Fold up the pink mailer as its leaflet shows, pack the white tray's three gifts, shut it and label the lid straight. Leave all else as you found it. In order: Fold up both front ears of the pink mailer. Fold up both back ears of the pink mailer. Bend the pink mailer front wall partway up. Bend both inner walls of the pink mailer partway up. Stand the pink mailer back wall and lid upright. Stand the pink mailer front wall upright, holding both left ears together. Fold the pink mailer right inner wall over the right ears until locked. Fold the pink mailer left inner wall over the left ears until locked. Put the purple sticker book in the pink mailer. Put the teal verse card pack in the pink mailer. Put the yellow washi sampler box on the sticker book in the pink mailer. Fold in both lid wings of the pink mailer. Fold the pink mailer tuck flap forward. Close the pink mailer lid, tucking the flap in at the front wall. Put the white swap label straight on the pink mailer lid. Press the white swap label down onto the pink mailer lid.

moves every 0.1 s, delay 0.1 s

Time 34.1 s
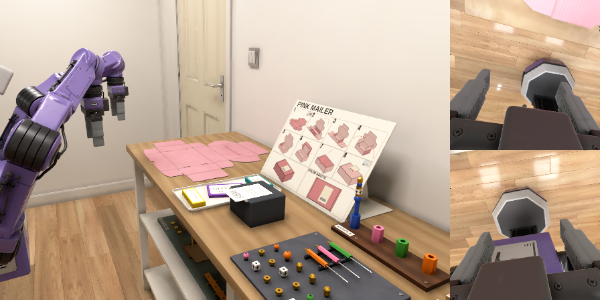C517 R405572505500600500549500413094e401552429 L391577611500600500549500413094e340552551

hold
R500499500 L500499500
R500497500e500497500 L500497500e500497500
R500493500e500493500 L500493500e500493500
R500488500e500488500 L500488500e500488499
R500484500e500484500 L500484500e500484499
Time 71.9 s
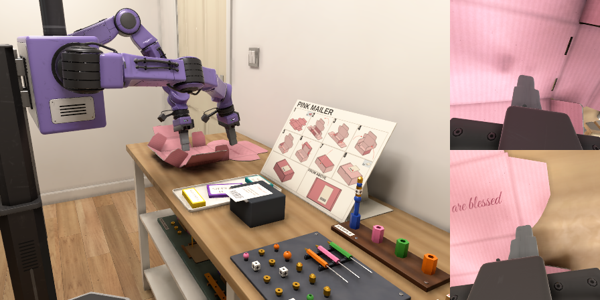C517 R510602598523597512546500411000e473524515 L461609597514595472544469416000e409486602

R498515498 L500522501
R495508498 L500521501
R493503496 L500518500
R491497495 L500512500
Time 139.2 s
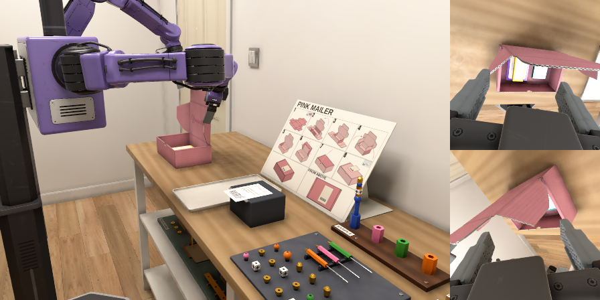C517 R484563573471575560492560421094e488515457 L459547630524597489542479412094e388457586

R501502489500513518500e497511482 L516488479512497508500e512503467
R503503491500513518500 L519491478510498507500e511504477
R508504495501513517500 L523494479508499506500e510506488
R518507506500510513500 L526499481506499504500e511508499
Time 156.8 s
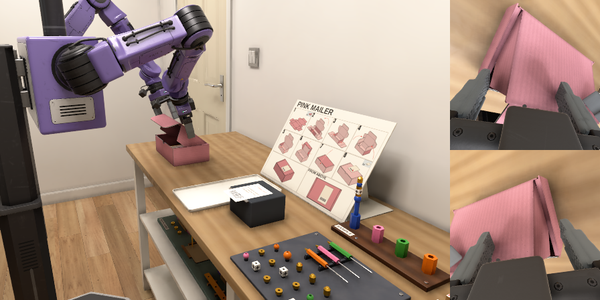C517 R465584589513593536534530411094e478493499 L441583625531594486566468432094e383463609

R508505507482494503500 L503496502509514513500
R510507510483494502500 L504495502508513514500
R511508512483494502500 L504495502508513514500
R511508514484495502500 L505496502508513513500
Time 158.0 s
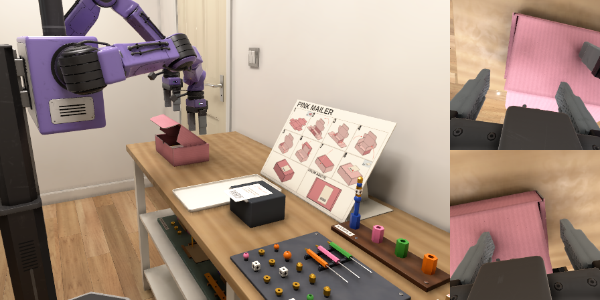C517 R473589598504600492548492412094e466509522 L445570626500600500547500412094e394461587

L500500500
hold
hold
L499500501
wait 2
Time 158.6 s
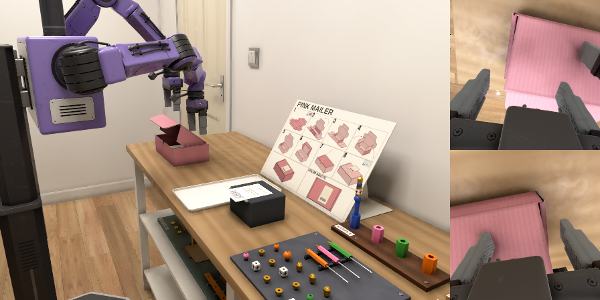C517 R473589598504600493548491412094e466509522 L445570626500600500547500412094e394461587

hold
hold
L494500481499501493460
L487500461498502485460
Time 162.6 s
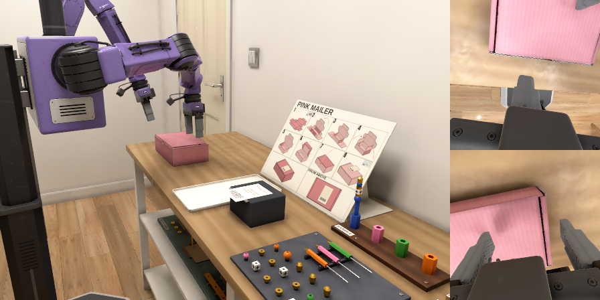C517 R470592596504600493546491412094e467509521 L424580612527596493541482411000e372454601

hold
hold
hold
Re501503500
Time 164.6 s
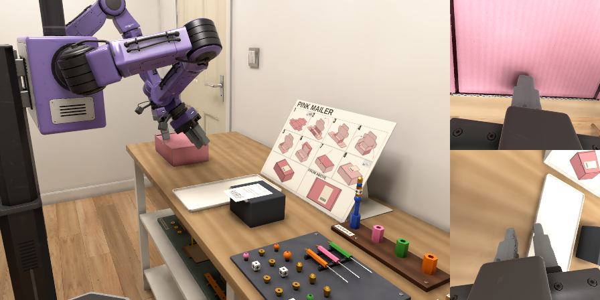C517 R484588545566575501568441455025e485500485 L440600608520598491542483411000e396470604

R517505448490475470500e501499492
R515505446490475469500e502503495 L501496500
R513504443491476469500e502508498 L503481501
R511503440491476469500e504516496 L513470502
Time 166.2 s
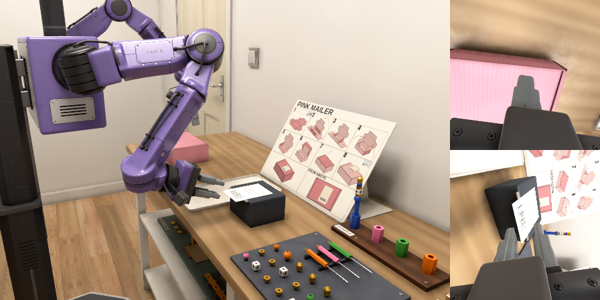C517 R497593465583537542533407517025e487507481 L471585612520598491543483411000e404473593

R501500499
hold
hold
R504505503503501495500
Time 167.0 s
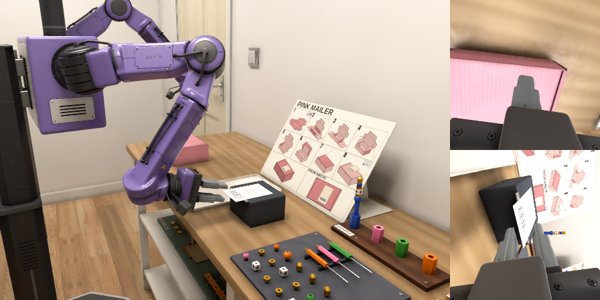C517 R501596467588522543520402509025e489513469 L471585612520598491542483411000e404473593

R520505510
R514502509
hold
R503500502
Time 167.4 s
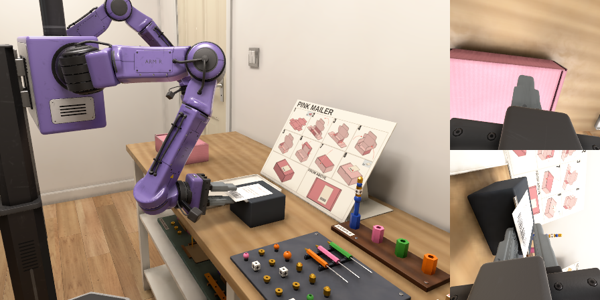C517 R506598470589517543516402507025e489514470 L471585613520598491542483411000e404473593

hold
hold
hold
R499500501500500500475
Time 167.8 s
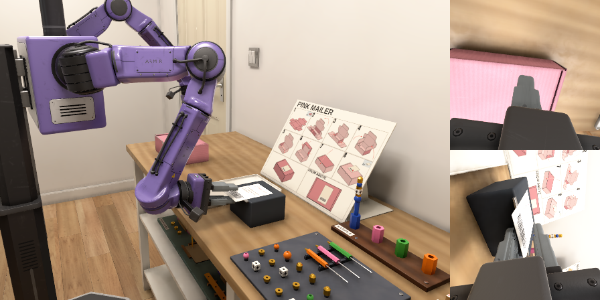C517 R507598470589518543516402507025e489514470 L471585612520598491542483411000e404473593

hold
hold
hold
R500495500
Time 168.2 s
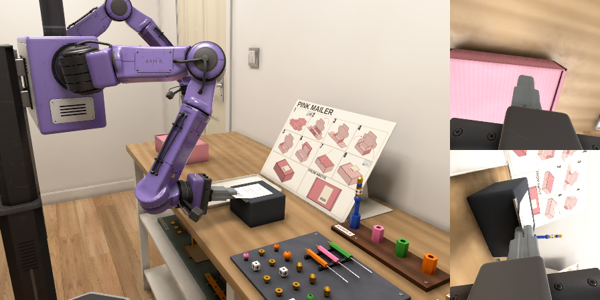C517 R507598470589518543516402507000e489514470 L471585612520598491542483411000e404473593

R500486500500500500500
R498476504
R494469512
R490465523500500500500
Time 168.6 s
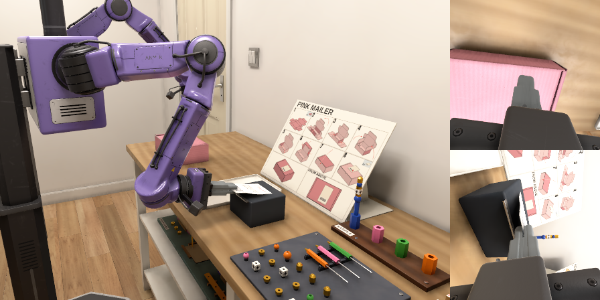C517 R506591471589518543516402508000e488507472 L471585612520598491542483411000e404473593

R489465533499500501500
R494470542
R505479551499500502500
R510488555
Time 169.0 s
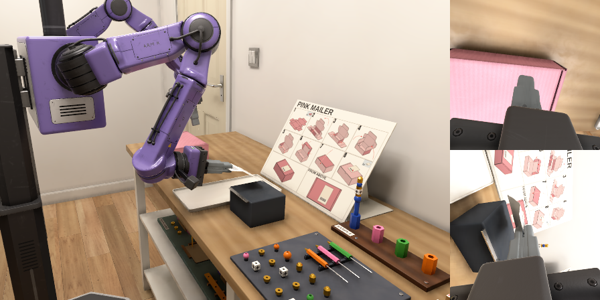C517 R504581484588520542518402509000e484495483 L471585612520598491542483411000e404473593

R508494553499499502500e476480549
R502498549e479485539
R497499545
R493499544499500501500
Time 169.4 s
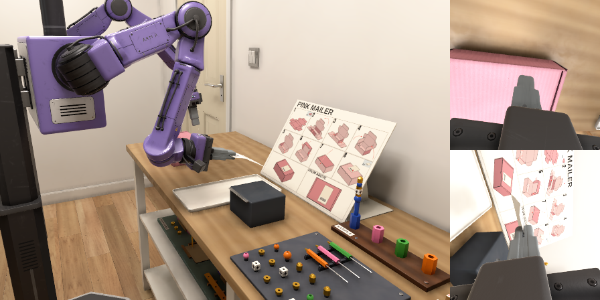C517 R506580501588521543519402509000e477489498 L471585612520598491542483411000e404473593

R488499543
R483498543499500502500
R480499543
R478499541
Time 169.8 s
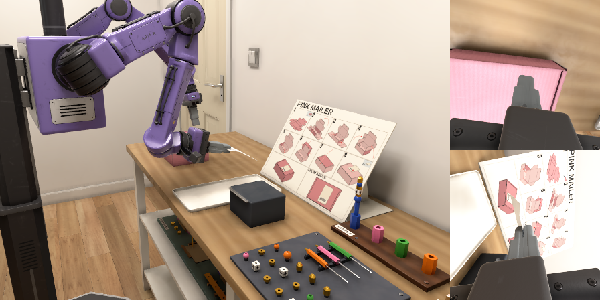C517 R501579516588523542521403510000e472485504 L471585612520598491542483411000e404473593

R476499536500499501500
R474498532500499501500
R473498529500499502500
R469499529
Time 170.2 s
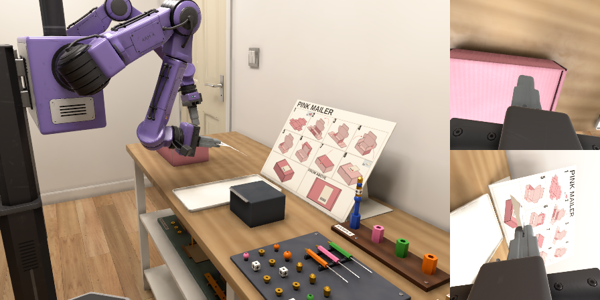C517 R493579527587524542522403511000e469485507 L471585612520598491542483411000e404473593

R462499530499499502500
R458498534499499502500
R460497538499499502500
R465497545499499502500
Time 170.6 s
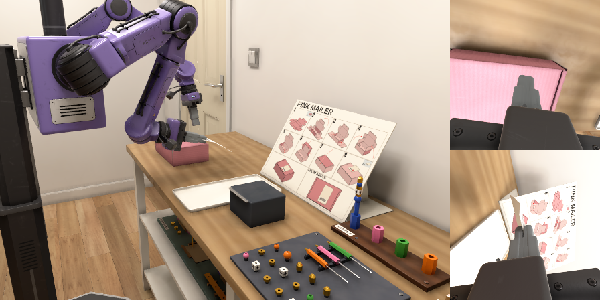C517 R480578539586527543524404512000e467487512 L471585612520598491542483411000e404473593

R470498552499500502500
R472498558499500503500e490507515
R473498560499499503500e491509514
R474497561498499503500e491511514
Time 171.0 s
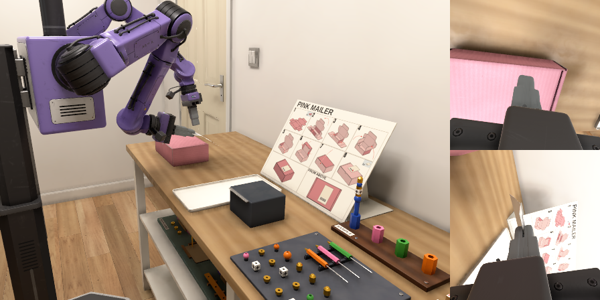C517 R471578557586530542527405513000e463489517 L471585612520598491542483411000e404473593

R474497561499499503500e496517513
R474498562499499503500e500527513
R473499561e501535514
R475502559499499502500e500540514
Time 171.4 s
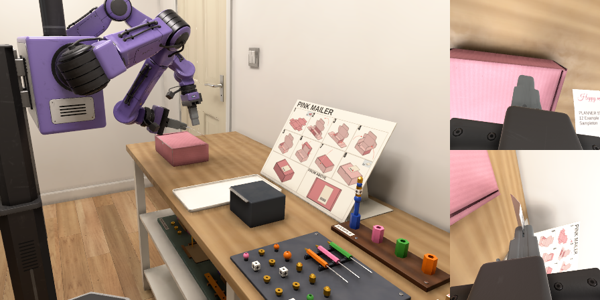C517 R463577575585533542529406515000e461494521 L471585612520598491543483411000e404473593

R475505555e500549513
R476508551e498557512
R477510548e494558511 Le500500501
R481509539e489548510
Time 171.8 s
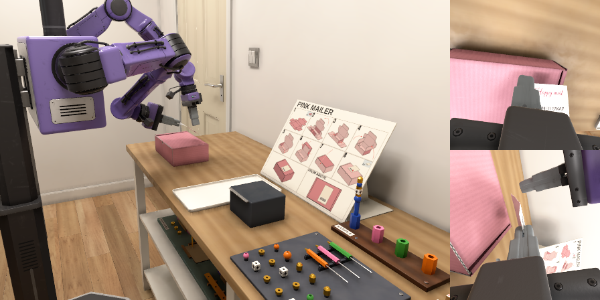C517 R453579596584535542531406516000e460514527 L471585612520598491542483411000e404473593

R488506524e493530505
hold
hold
hold
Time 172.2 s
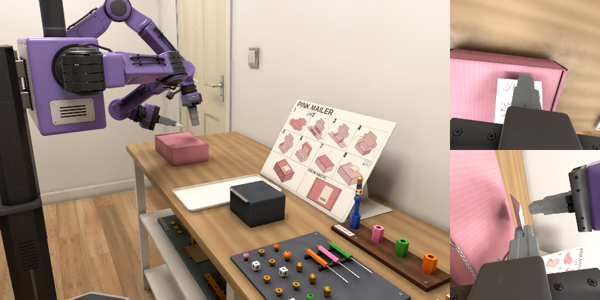C517 R450581602584534542531406516000e458522528 L470585613520598491542483411000e404473593

hold
R500511500e500513499 L498503499
R499521499e500526497 L497505498
R497529498e499534496 L496507497499500500500
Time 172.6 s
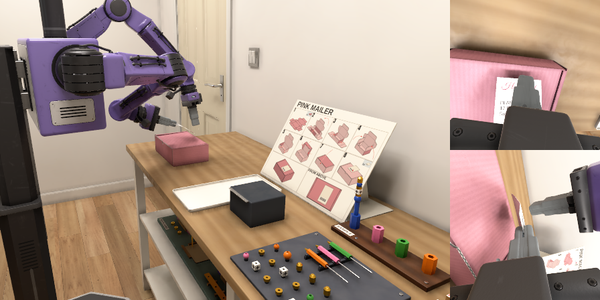C517 R450583602584534542531406516000e458525528 L470586612520598491543483411000e404473593

R495529497e498534495 L496507497
R494528496e495530497 L495508497
R494526497e495527496 L494509497
R495518498e496518497 L494518497
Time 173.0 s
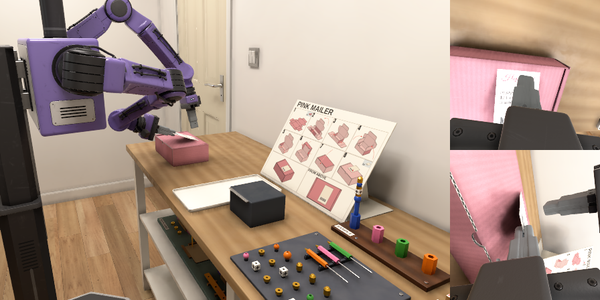C517 R449593601584534542530406515000e457536527 L469588611520598490542483411000e404474594

L494527497
R499503499 L496531498
L497527499
L499517499
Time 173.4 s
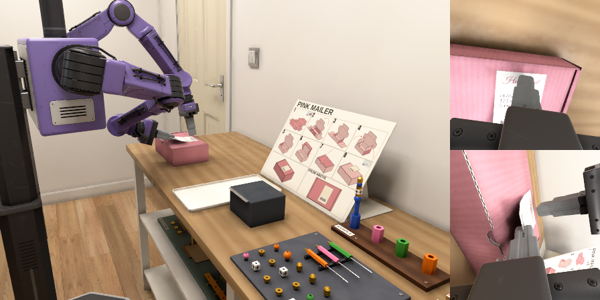C517 R448595601584534542530406516000e456538526 L467597610520598490543482411000e407479596

L499508499
hold
hold
R500500500500500500512
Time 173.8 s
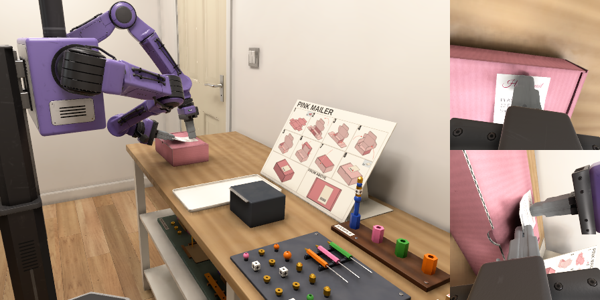C517 R448595601584534542530406516000e457538526 L467599610520597491542483411000e407479597

hold
R499499500
R493497497
R486494493
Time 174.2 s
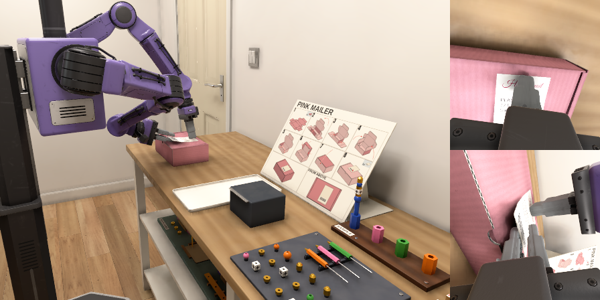C517 R447595600584534542530406516012e456538526 L467599610520597491542483411000e407479597

R481492490
R482491488
R491490479e509508491 L499498499
R502488469e520507482 L496492498
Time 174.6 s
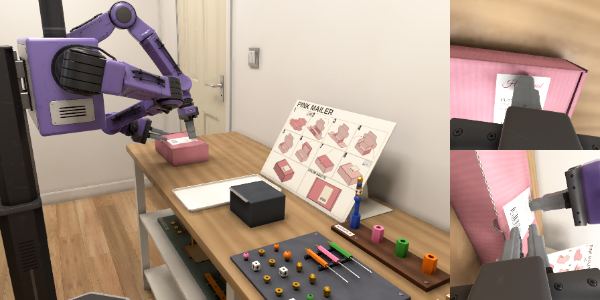C517 R442592596584534543530406516012e457540526 L467599610520597491542483411000e407479596

R510486461e528506475 L484491492
R514485458e530505471 L474494486
R514485457e529501471 L474504486
R513486459e526492476 L484511491
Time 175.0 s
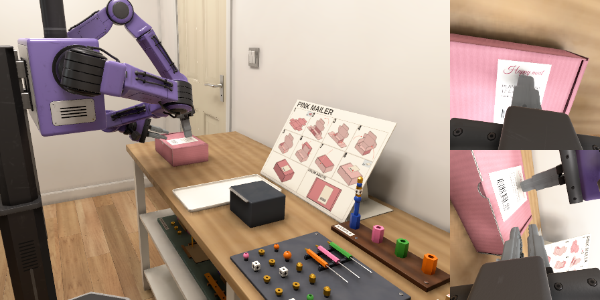C517 R445587583584534543531406516012e466541517 L460597607520598491542483411000e404475596

R510490472e517490485 L494511497
R508495483e509491493 L499506499
R510495481e510482495 L499496500
R516494471e514467494 L496491499
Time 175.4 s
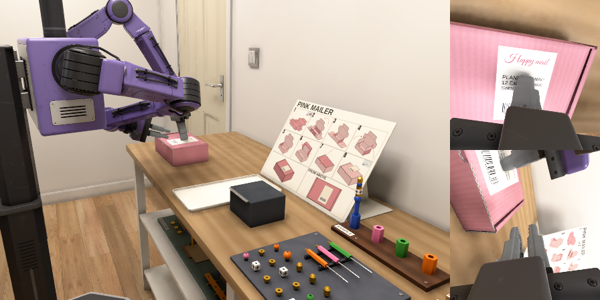C517 R448585574584534543530406516012e471537513 L459599606520598490542483411000e404475596

R521491461e515452494 L484490492
R523490457e513447493 L472494485
R524490455e510443492 L473504485
R522491458e506447492 L483511491
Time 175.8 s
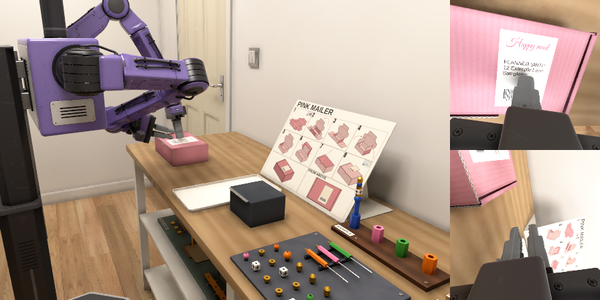C517 R455581561584534543530406515012e476521510 L452597603520597491543483411000e400471596

R517493470e502462494 L494511497
R510497484 L499506500
L500491500
L500481500
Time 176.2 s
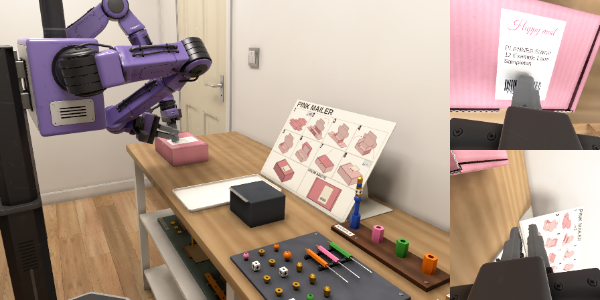C517 R459580553584534543530406515012e477512508 L450599602520598490543483411000e401472596

L500480500
hold
hold
hold
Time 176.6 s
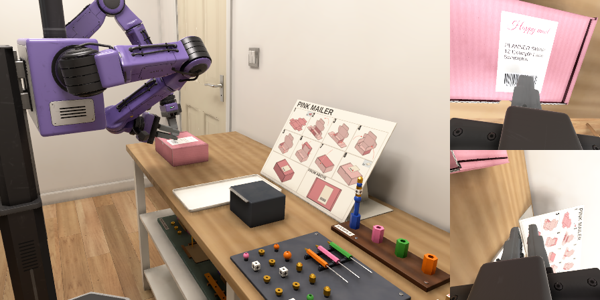C517 R459580553584534543530406516012e477511508 L450594602520598491543483411000e398468595

hold
hold
R500500500500500500540 L491487515499500500540
R500500500500500500540 L482474529498500501540
